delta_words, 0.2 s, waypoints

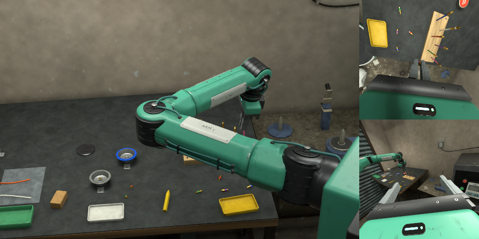R 754 887 1179, -65 7 76, 76 -4 65, 110. L 156 1088 1529, -13 98 15, -12 -16 98, 7. Camera 1280, -2 57 82, 100 4 0

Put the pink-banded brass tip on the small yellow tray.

R right 0 L left 7 down 5 near 58 tipaway 1 cw 16 tipleft 7 close 7
